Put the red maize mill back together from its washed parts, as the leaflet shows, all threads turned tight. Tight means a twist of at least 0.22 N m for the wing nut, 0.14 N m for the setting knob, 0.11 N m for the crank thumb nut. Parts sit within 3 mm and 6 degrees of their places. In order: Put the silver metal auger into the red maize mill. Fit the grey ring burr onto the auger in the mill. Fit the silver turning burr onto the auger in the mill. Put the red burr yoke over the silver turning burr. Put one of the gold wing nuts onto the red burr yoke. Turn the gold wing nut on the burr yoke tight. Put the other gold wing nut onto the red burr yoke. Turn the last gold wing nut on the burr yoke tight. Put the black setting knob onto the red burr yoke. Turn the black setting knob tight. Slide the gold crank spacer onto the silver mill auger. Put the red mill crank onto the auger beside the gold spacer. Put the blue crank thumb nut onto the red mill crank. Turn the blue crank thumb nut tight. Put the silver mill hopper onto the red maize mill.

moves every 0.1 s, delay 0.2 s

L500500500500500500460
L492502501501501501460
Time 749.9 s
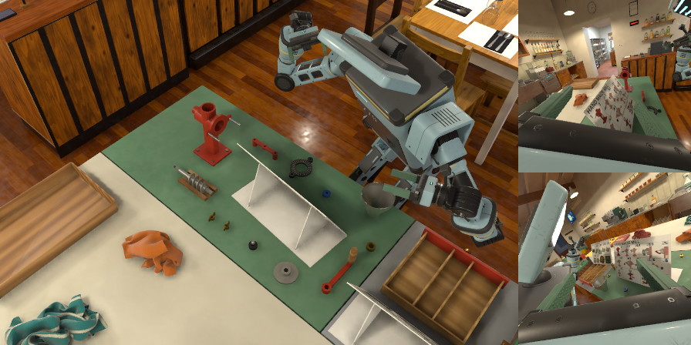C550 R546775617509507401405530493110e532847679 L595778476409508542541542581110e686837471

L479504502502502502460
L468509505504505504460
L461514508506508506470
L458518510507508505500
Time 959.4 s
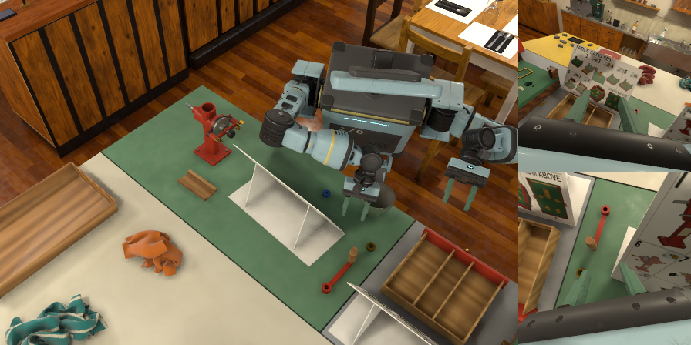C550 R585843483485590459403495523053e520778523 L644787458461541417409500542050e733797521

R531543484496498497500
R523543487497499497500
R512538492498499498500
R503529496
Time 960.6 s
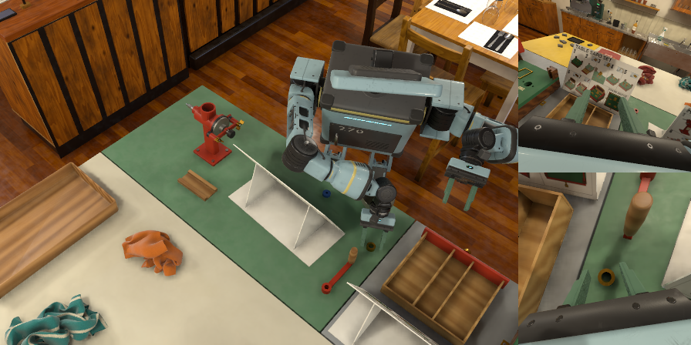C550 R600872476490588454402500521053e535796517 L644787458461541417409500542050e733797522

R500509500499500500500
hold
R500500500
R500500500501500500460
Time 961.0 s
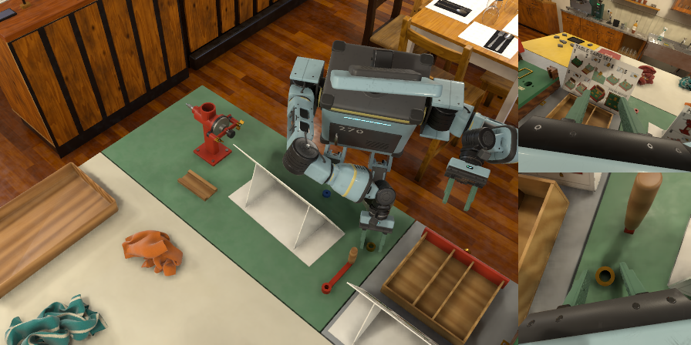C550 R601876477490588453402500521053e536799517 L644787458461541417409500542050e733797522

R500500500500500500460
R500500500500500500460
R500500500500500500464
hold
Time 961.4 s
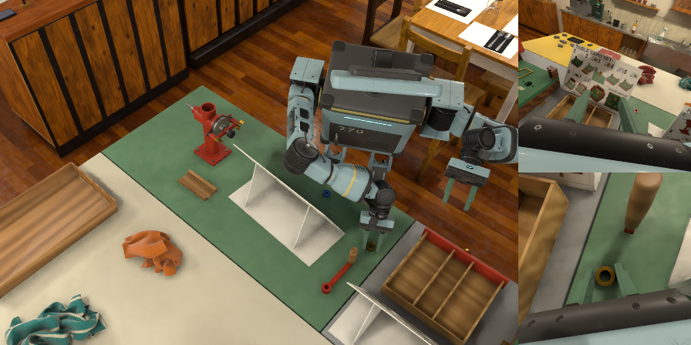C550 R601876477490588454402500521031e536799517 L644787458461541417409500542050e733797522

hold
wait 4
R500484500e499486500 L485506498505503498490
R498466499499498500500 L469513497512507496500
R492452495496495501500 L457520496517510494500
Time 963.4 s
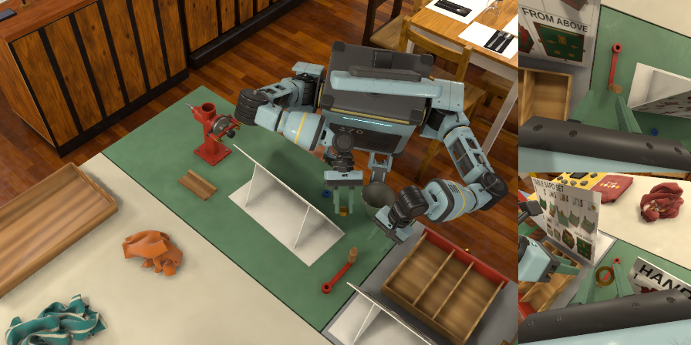C550 R563808469503564423400498495030e492764544 L591840454473596493431485571040e675806486

R448468508491502500500e464504543 L458538490498498491500
R448471511492503499500e467506545 L464538491497497492500
R447474515492503499500 L473537493496497494500
R448480522493504499500e469524546 L485534495497498497500
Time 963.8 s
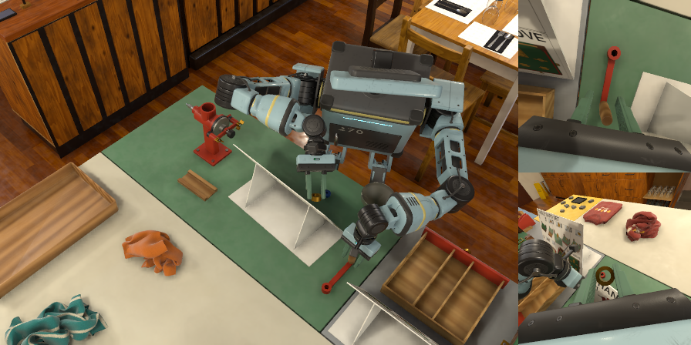C550 R539794473501553415400498497030e475766563 L574858451487599493428496569040e650809487

R450486527493505499500e473528547 L495528498
R454493530494505500500 L500516499499499500500
R459497532495504500500
R466498528497503499500
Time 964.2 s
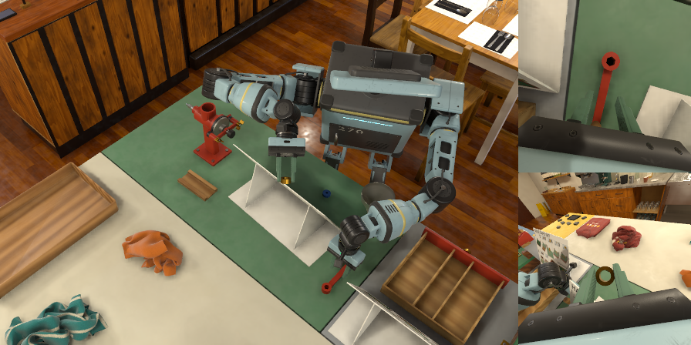C550 R517787484496544410400499504030e463777584 L570870450491599490427500568040e644814489

R475500520498502499500
R487500510
R496501502500501500500
R500500499
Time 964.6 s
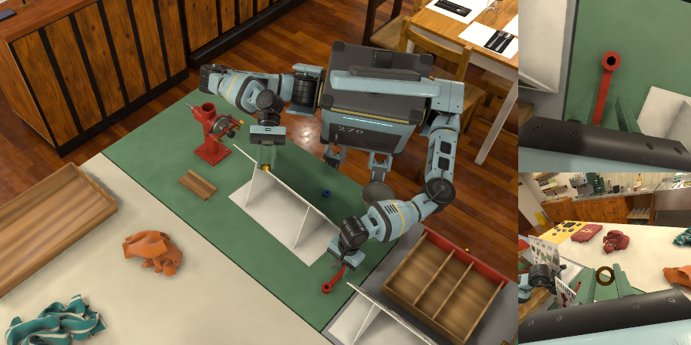C550 R506787494493541409400500507030e460785599 L570870450491599490426500568040e644814489

hold
L500501499
L499504498
L499508496
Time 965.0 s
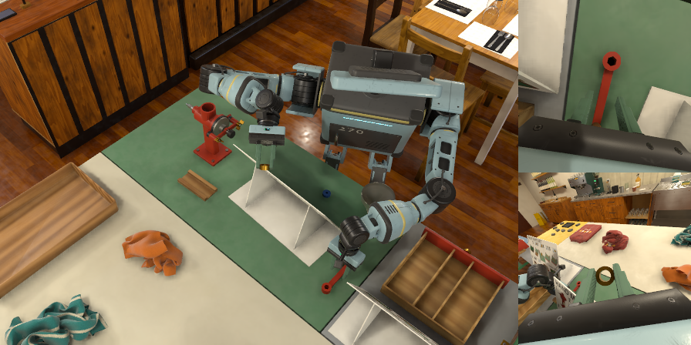C550 R506787493493541409400500508030e460785598 L570870449491599490426500568040e644814489

R500500500 L500511497
L500512499
L500513500
L500513500
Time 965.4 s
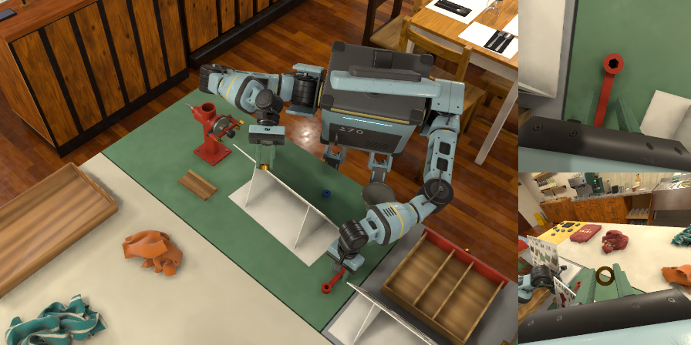C550 R506787493493541409400500508030e460785598 L570874448491599490426500568040e643816490

L500508500
hold
L500503500500500500460
hold
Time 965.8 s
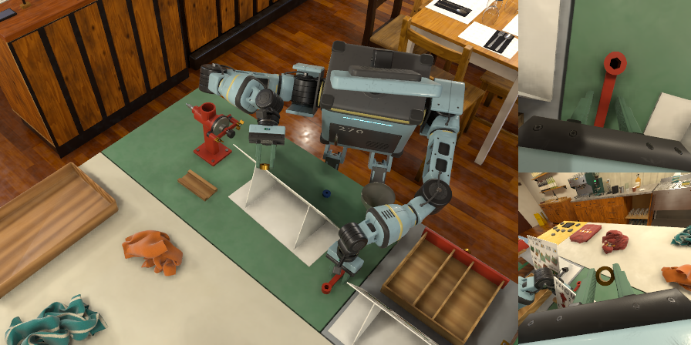C550 R506787494493541409400500508030e460785598 L570877448491599490426500568040e642817490

hold
hold
hold
hold
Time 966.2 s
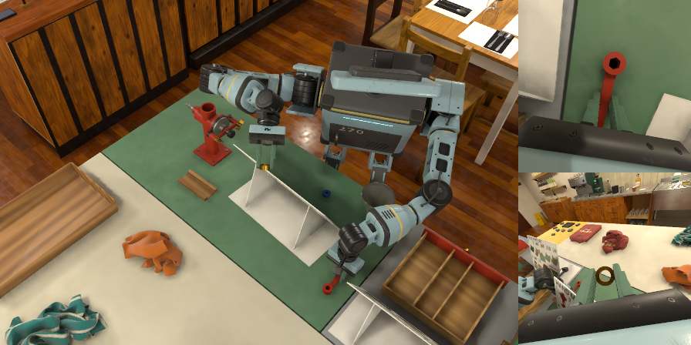C550 R506787493493541409400500508030e460785598 L571877448491599489426501568018e643817490

hold
hold
L498487501
L499471501
L505460502500505500500
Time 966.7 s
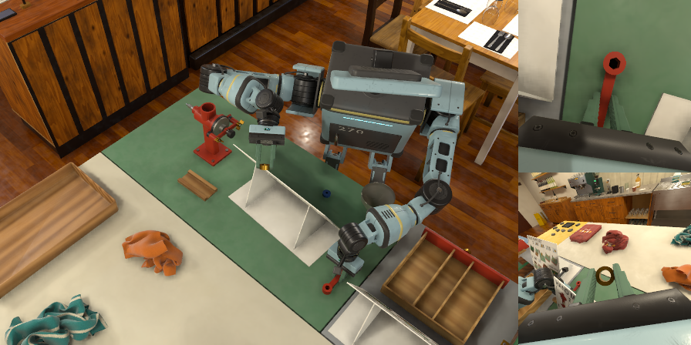C550 R506787493493541409400500508030e460785598 L570876448491599489427500568018e643817490

L512460505501511499500
L522465510501517499500
L531472514501522499500
L538478519501527499500
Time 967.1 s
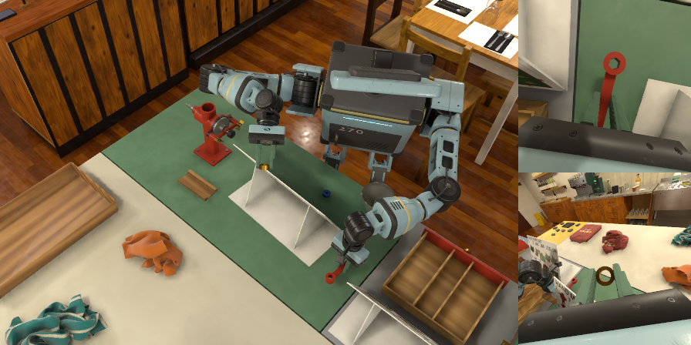C550 R506787493493541409400500508030e460785598 L575859451490599491438500578018e650809487

L540482523501529498500
L535485529500530499500
L526486534501530499500
L515489538501529499500
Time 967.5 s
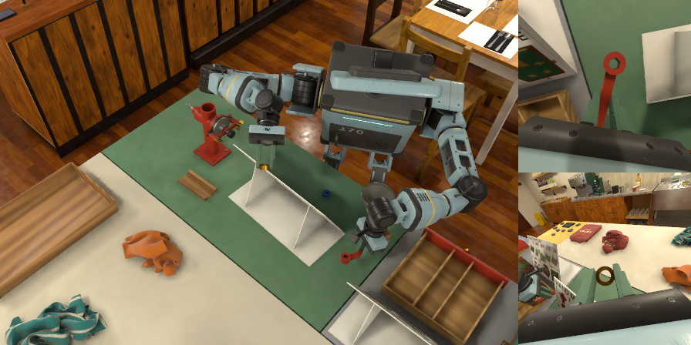C550 R506787493493541409400500508030e460785598 L591851460488599496476501597018e670807486

L503491540501528500500e510495501
L489494541500528501500
L477497540500528501500
L469500537501527501500
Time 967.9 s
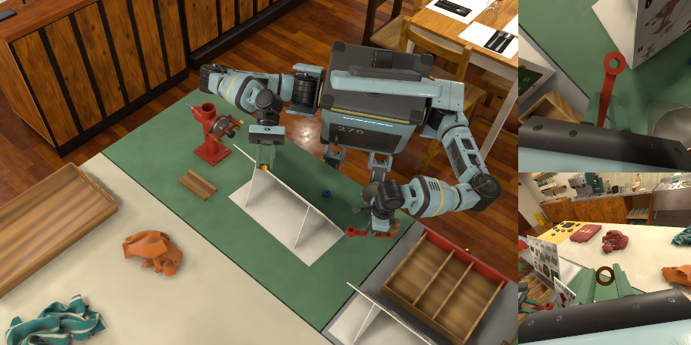C550 R506787493493541409400500508030e460785598 L593847477487599502519500598018e675806486

L466501532500524501500
L470501526500518501500
L477501519500512501500
L488500510500506501500
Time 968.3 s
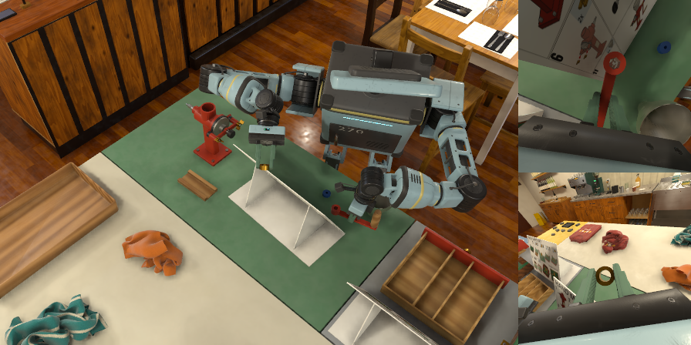C550 R506787493493541409400500508030e460785598 L579848492488599507552500585018e661807486

hold
L500499500
hold
B499499499
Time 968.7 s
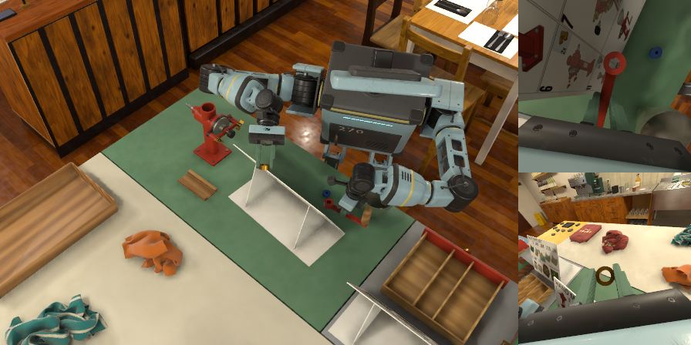C550 R506787493493541409400500508030e460785598 L576848494487599508557501582018e658807486

B494497492
B485492479
B474485464
B464480451
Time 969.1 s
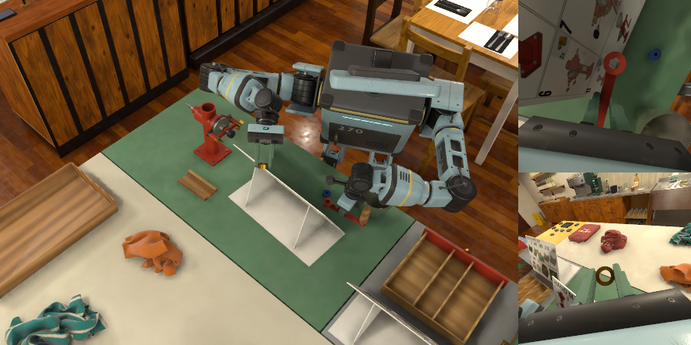C550 R502787498490541410401500511030e459785606 L572848497487599509559500581018e654807488

B456477441
B451475434
B448474430
B448474430
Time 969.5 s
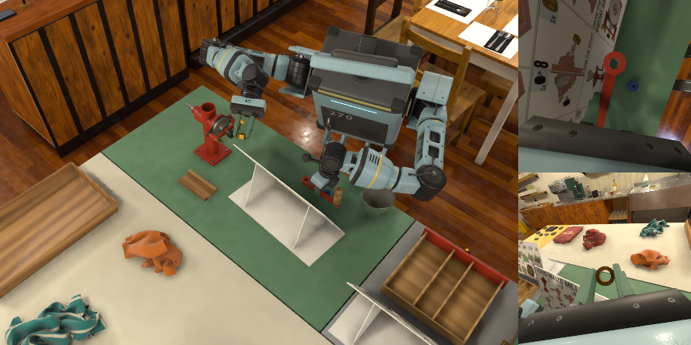C550 R482787540475541412404500528030e458785652 L550848526489599511572500569018e630807502

B451475434
B457478441
B464482450
B473486462
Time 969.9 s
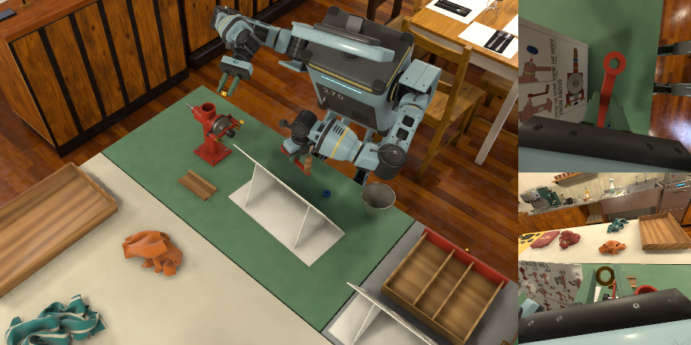C550 R468787591458541419412500547030e467785705 L532848564491599512585501553018e605807523

B484491477
hold
hold
hold
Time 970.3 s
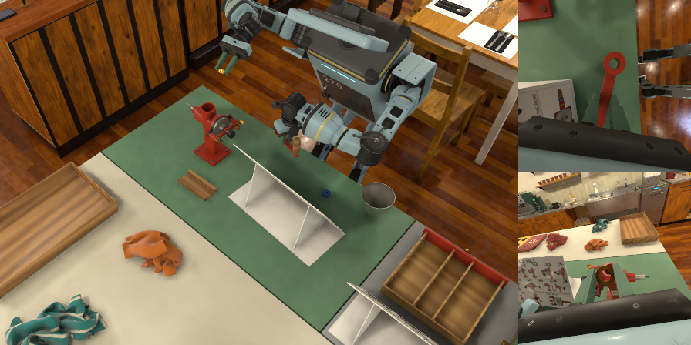C550 R466787611451541423415500553030e474785725 L528848579492599513588501547018e597807533

hold
hold
hold
hold
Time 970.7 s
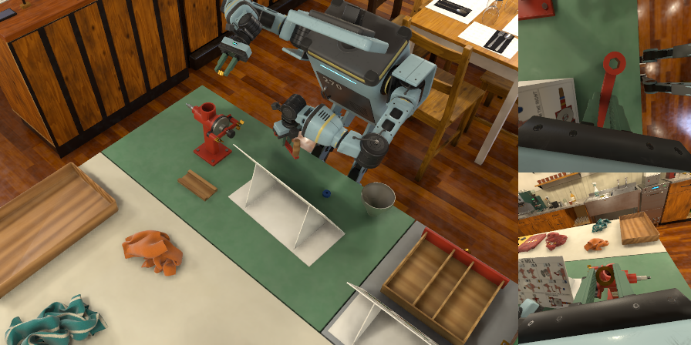C550 R466787609451541423415500553030e474785724 L528848578492599513588501547018e597807532

L500502499
L500515500
L501531501499500500500
L501544501
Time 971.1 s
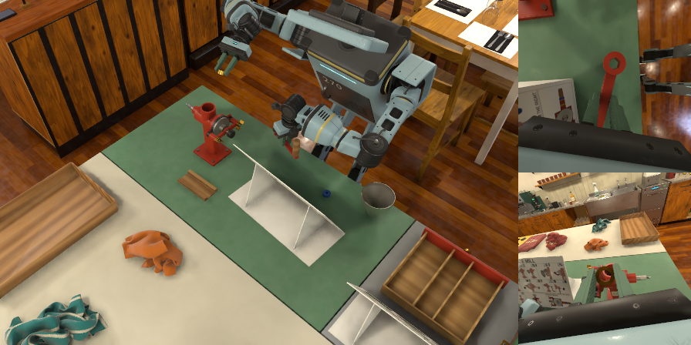C550 R466787610451541423415500553030e474785724 L528851578492599513588501547018e597808532

L500548501499500500500
L500541500
L500530500
L500516500
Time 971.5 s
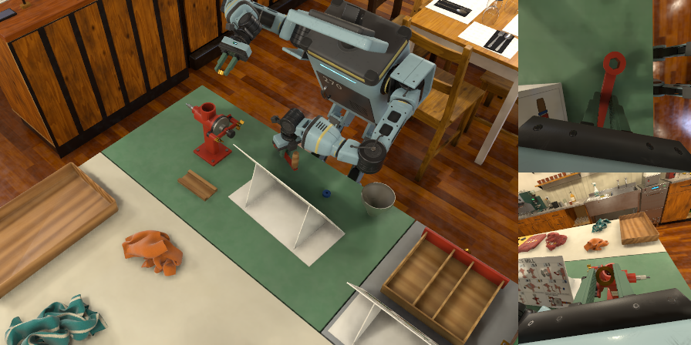C550 R466787609451541423415500553030e474785724 L528870578493599512589501546018e599818533

hold
hold
hold
L501499500
L501500500
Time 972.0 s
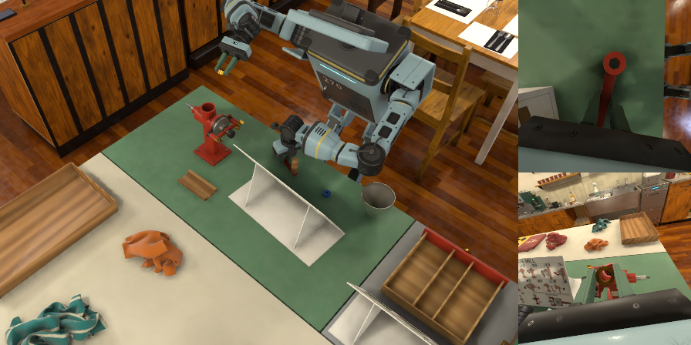C550 R466787610451541423415500553030e474785724 L528875578492599512589501547018e599821534

L500502500
L500504500
L500505500
L500504500
L500504500
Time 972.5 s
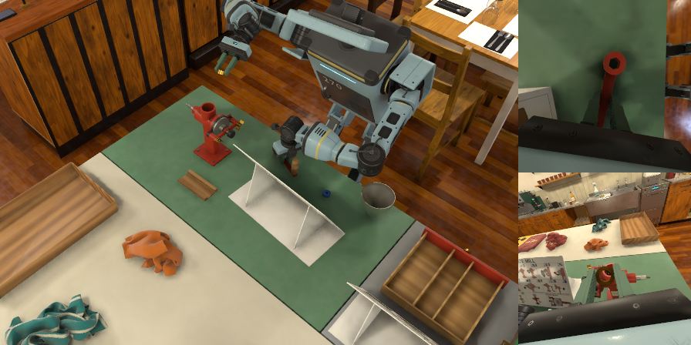C550 R466787610451541423415500553030e474785724 L528876578492599512589501547018e599822534

L500504500
L500499500
hold
hold
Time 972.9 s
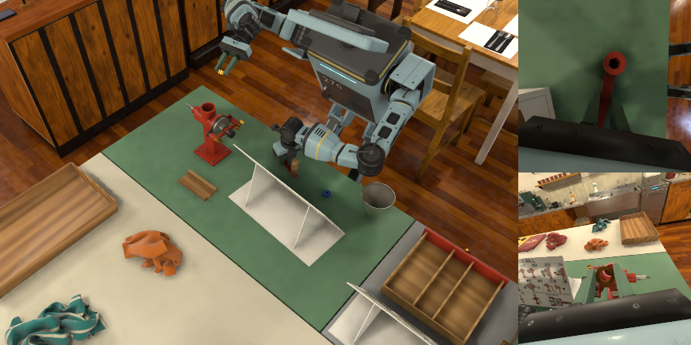C550 R466787610451541423415500553030e474785724 L528877578493599512589501546018e599822534

hold
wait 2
L500500500500500500522
L500500499
hold
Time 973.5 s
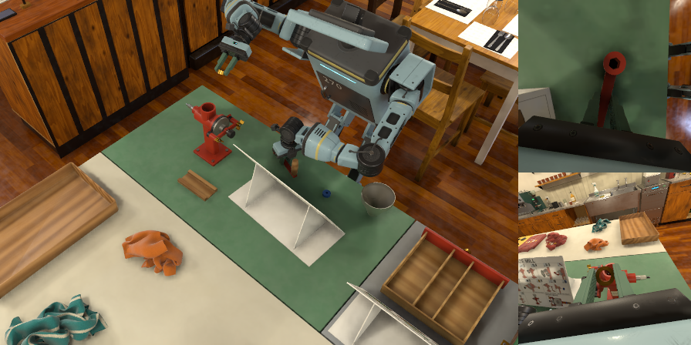C550 R466787610451541423415500553030e474785724 L528877578492599512589501547018e599822534

hold
hold
R497490500500500496500 L501488500
R493477501499499490500 L501472500
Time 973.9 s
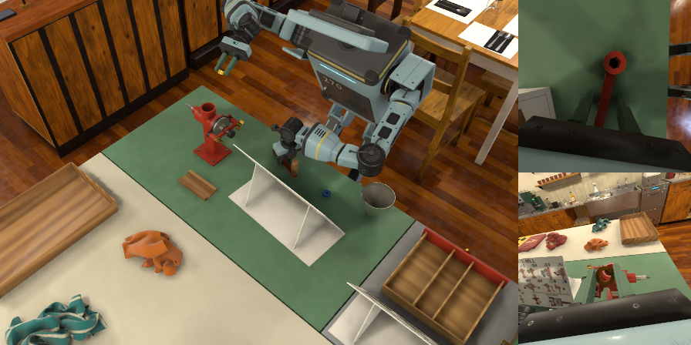C550 R466787610451541423415500553030e474785724 L528877578492599512589501546040e599822534

R487472500498498485500 L503459492498494502500
R481475498497498483500 L506453481496487505500
R472486494497499480500 L510453470494482508500
R464498491497500476500 L512457463494478510500
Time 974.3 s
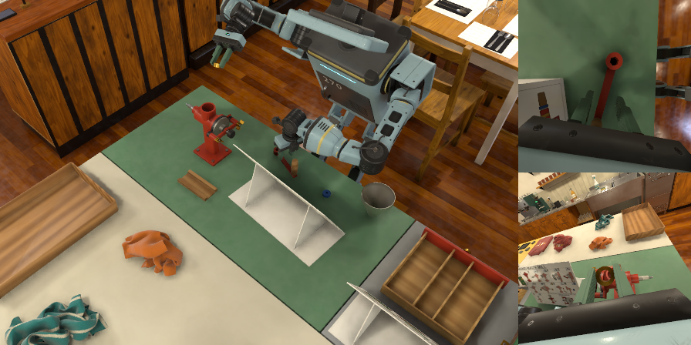C550 R460777609462548421416519551030e474782723 L529861574487599508583506555040e602814530

R460509490496500473500 L512460459495476511500
R461516492496501473500 L511461458496475513510
R466522496497502473500 L510462458497474515500
R471527500496502472500 L510462458497474516500
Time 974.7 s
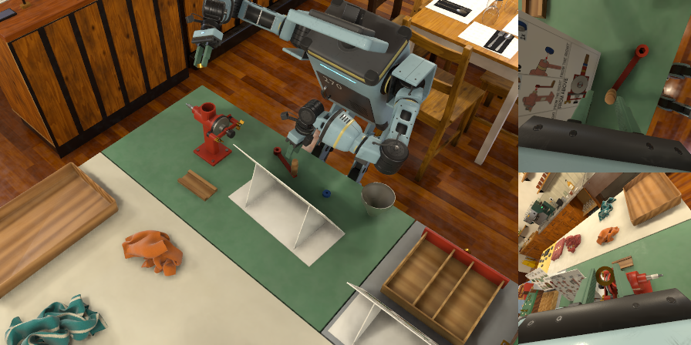C550 R443780606483555418431552550030e471783717 L534842557470595492556524579042e616805523

R475532505496502471500 L509462458498474517500
R477536509496502471500 L507463458500475519500
R480539511496502470500 L508462458501476521500
R484540512496501470500 L510461459502477521500
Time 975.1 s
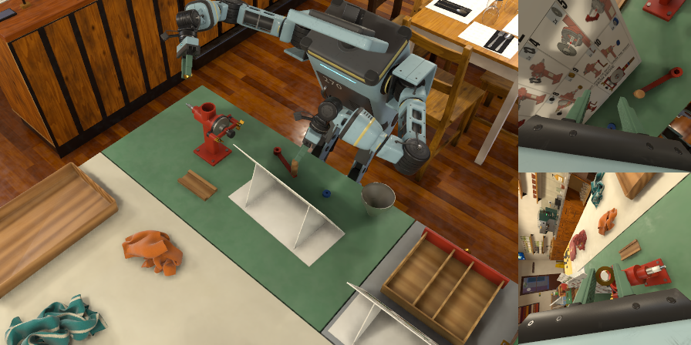C550 R432794607504553415462579547030e469789715 L538825538452584474513536592050e631802520

R486540514496501471500 L515461461503478522500e535496499
R487542515496500471500 L520460464503480523500e538496501
R488543516496499472500 L528460470503482523500e543498503
R488543515496499474500 L536463477504484523500
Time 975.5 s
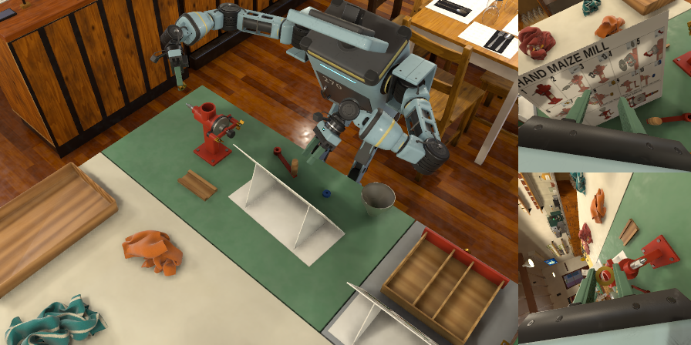C550 R425812614524541412502591542030e468797714 L545808521438566458470529591050e646800519

R490539512497499479500 L541466486505486521500
R493533509497499484500 L544469492505488519500
R501523501498499490500 L539476496504491516500
R509511493 L531482498502494511500
